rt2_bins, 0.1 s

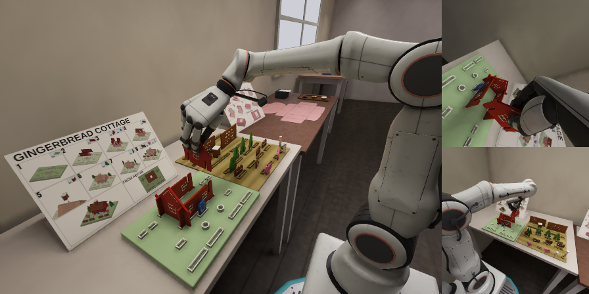R 584 33 189, 42 2 -91, 9 99 7, 1, tips 21 55 176, 33 78 178, 9 77 178, -14 61 79, -31 60 72. Base. Camera 177 470 482, 51 -73 -46, -83 -56 -5

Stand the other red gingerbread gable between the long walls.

0 125 134 126 128 128 135 255 128 128 128 128 128 128 128 128 128 128 128 128 128 128 128 128 128 128
